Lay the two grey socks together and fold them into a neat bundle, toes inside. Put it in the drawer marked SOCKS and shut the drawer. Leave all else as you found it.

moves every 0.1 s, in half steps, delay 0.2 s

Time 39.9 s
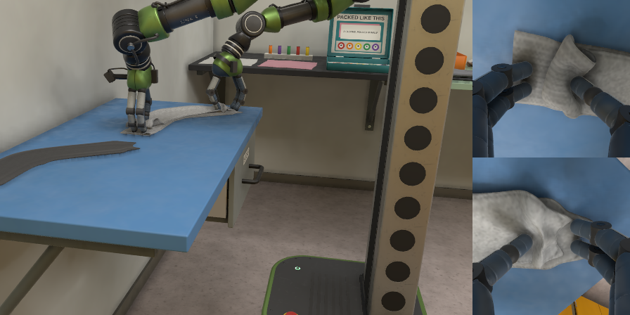C519 R495577600499600500587500549038t500472645i512527646m488527647e588491631 L444577542500600501509499600038t500528645i512473646m488473647e520483521

R504506501 L503506500
hold
Lt500500501
hold
R500506500t500505499i500496499m500496499 L501504501i500501500m500501500
R499508499t500518494i500486496m500486496 L503506506t500491497i500507498m500508498
R496506496t500530487i500477492m500477492 L503506508t500497500i500503500m500504500
R496504496t500530485i500476491m500476491 L505504510t500496500i500504500m500504500
R494502495t500520490i500482493m500482493 L505502510t500493502i500503501m500503501
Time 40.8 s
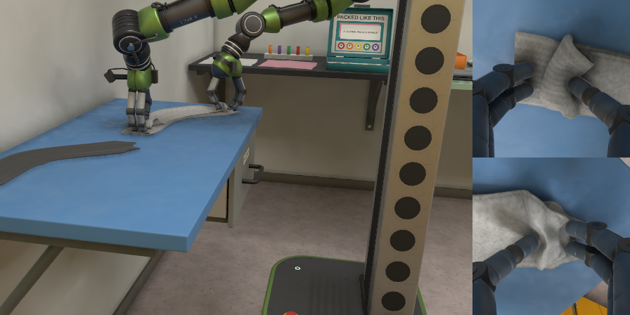C519 R494578600500600500587500549008t500489640i512514643m488514643e587491631 L444578543500600501509499600029t500524644i512477646m488477646e519483522

R494502495t500515493i500485495m500485495 L505502510t500498501m500504500
R491504495m500485495 L505504510t500495501i500510500m500510500
R491506495t500517492i500484494m500484494 L505504510t500492497i500508498m500508498
R491506495t500518491m500483493 L503504511t500480490i500517493m500517493
R493506496i500483493 L503504511t500470482i500524488m500524488
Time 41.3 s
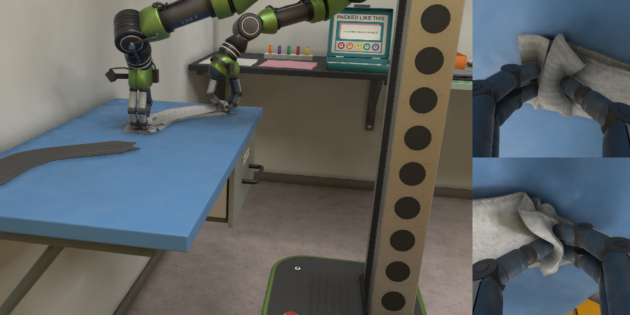C519 R492579599500600500587500549000t500494639i512509642m488509643e584492630 L444578546500600501509499600013t500515644i512485646m488485646e520483522

R494506497t500518490m500482492 Lt500508503i500500502m500500502
Rt500519489i500482492m500481492 L502502504t500501502i500501501m500502501
Lt500488495i500511496m500512495
R503506500 L503506503t500474485i500521489m500522489
hold
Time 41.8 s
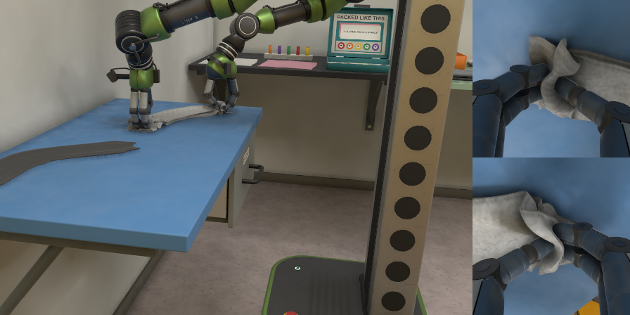C519 R491578598500600500587500549000t500495639i512509643m488509643e583492630 L445578547500600500509500600001t500508642i512491645m488490645e519483523

hold
hold
R490484496
R474464490500498500500
R454442482500494500500m500481491
R440434477499490501500t500520488i500481491
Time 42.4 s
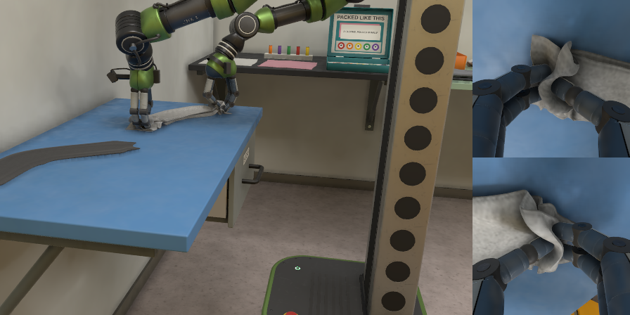C519 R489576597500600500587500549000t500494640i512509643m488508644e582492629 L444578547500600500509500600000t500507641i512492644m488491644e519483523

R430436473500484500500
R422446469500476500500
R422464460500472500500
R426480453500472500500t500521488
R433500446500474500500
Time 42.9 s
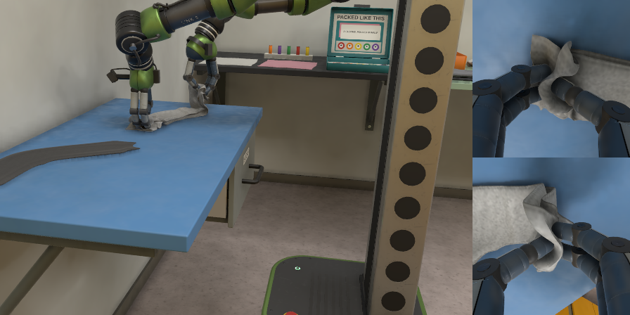C519 R473564591500600500579500561000t500494640i512508644m488508644e568491625 L444578547500600500509500600000t500507641i512492644m488491644e519483523

R441514443500476500500
R451526447499478501500m500480490
R460532452499482501500i500480490
R472538463
R481538477m500481490
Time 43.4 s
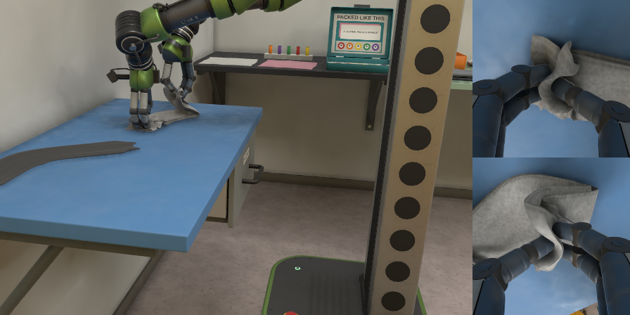C519 R460567579500600500567500574000t500495640i512509644m488508644e550487619 L444578547500600500509500600000t500507641i512492644m488491644e520483523

R491528489t500512493i500489494m500489494
Rt500494502i500504500m500504500
Rt500481505i500515502m500515502
Rt500478505i500517502m500517502
Ri500513502
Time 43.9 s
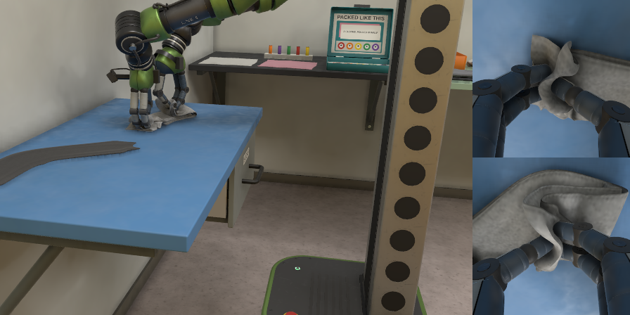C519 R457573576500600500566500576008t500488642i512513645m488513645e544484616 L444578547500600500509500600000t500507641i512492644m488491644e520483523

Rt500494501i500505501m500506501
hold
R500494500t500501500
R500476500
R503456503
R512440514
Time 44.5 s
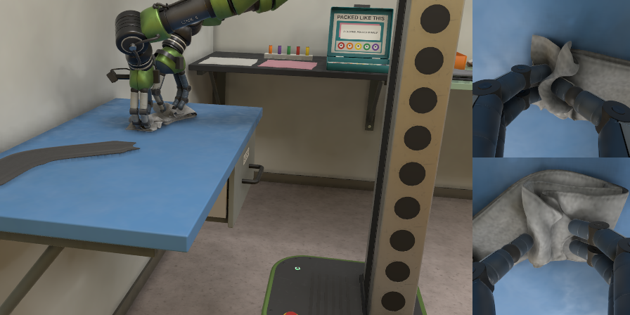C519 R457572576500600500566500576035t500473646i512525647m488526647e545485616 L444578547500600500509500600000t500507641i512492644m488491644e520483523

R524438527500498500500
R542454555
R561476578499496499500 L503504500
R573490595500496497500
R576496600501494499500
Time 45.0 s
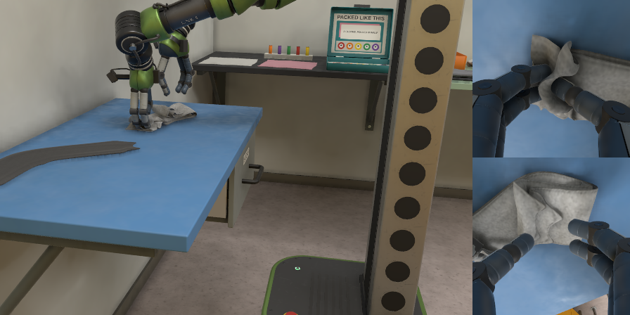C519 R462561582499600500565501576035t500474646i512525647m488526647e557489622 L444578547500600500509500600000t500507641i512492644m488491644e520483523

R576498600
R574498599500494500500
R576498598
R576498598501494499500
R576498598
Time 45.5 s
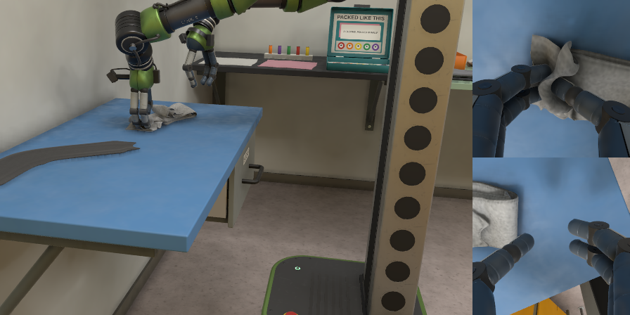C519 R479560604500600499562501579035t500474646i512525647m488526647e577492628 L444578547500600500509500600000t500507641i512492644m488491644e519483523

R574498599501496499500
R574498599501496499500
R573498595501494499500
R563498583
R551498566
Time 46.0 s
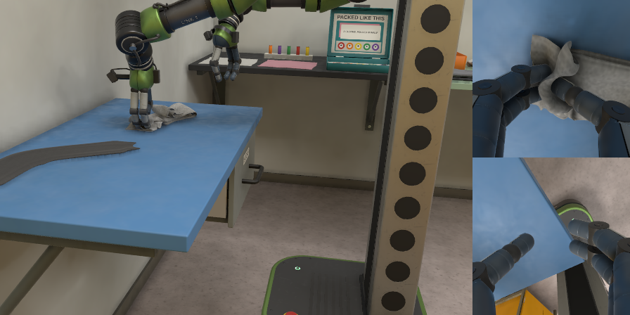C519 R496559626500600499559501581035t500474646i512525647m488526647e591491626 L444578547500600500509500600000t500507641i512492644m488491644e519483523

R536498547501498499500
R524498530
R513500515
hold
hold
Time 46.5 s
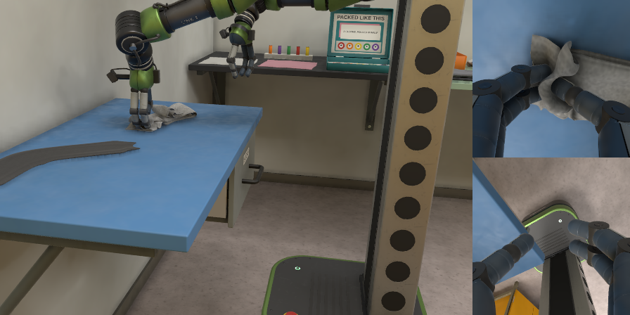C519 R505559638500600499557501582035t500474646i512525647m488526647e595490622 L444578547500600500509500600000t500507641i512492644m488491644e519483523

hold
L506482511
L509460522
L511438538
L515426549500504500500
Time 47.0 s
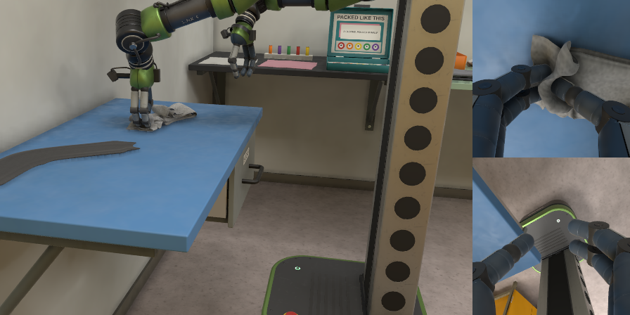C519 R505559639501600500557500582035t500474646i512525647m488526647e595490622 L445576549500600500509500600000t500507641i512492644m488491644e522484523

L519426562500516500500
L521434569500530500500
L523446573500540500500
L523454576500544500500
L528466573500546500500
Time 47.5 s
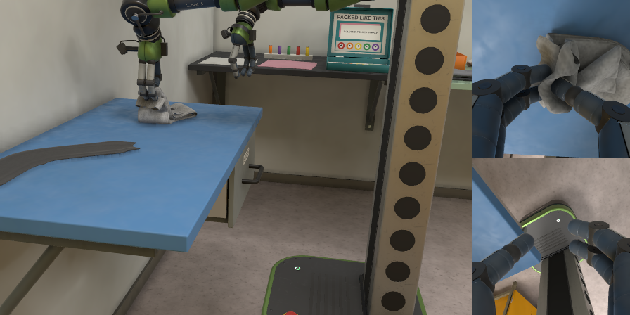C519 R506559639500600500557500582035t500474646i512525647m488526647e595490622 L449561562500600500524500597000t500507641i512492644m488491644e527486527

L535480568501544499500
L541498562501544499500
L546512556501544499500
L550526552500544500500
L550534546500542500500
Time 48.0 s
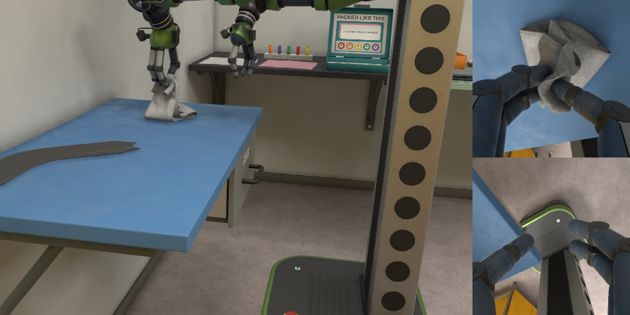C519 R505559639501600500557500582035t500474646i512525647m488526647e595490622 L456557578500600500556500583000t500506641i512492644m488491644e526485532

L544540538500532500500i500520490
L534544528501518499500
L523546519501508499500
L517544513t500478487i500519490
L510528507t500487493i500511494m500512494
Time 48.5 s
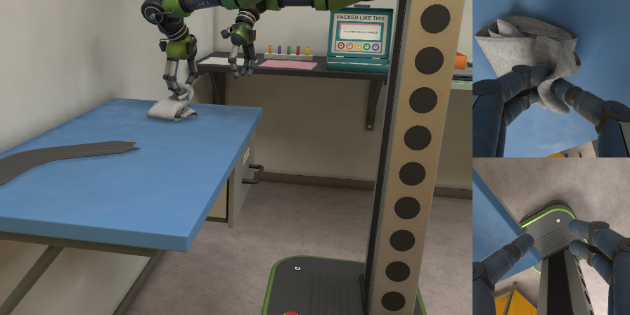C519 R505559639501600500557500582035t500474646i512525647m488526647e595490622 L465567586500600500573500569000t500506641i512492644m488491644e526484537

Lt500505501i500496500m500496500
L503502500t500518504i500485502m500485502
Lt500521505i500483502m500484502
Lt500517504
Lt500506501i500494501m500494501
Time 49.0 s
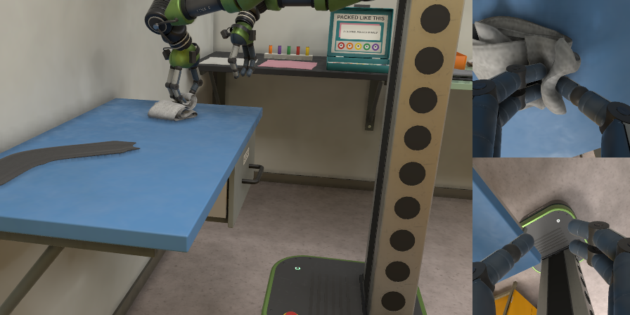C519 R505559639500600500557500582035t500474646i512525647m488526647e595490622 L466570587500600500573500568023t500521645i512480646m488480646e525484537

Lm500498500
L501494499t500503499i500496500m500496500
L501476499t500512500i500488500m500488500
L501456499500498500500t500520500i500480500m500480500
L498444496500490500500t500524500i500475500m500475500
L497444494500478500500t500526500i500473500m500473500
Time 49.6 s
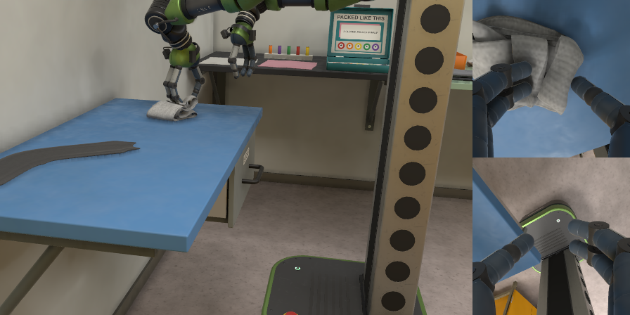C519 R505559639501600500557500582035t500474646i512525647m488526647e595490622 L466568587500600500573500568050t500534646i512468647m488468647e526484537

L495460493500458500500t500525500i500473500m500473500
L495476493500438500500t500517500i500479499m500479499
L495488493500428500500t500512499m500488499
L497490494500424500500
L497494494501424501500
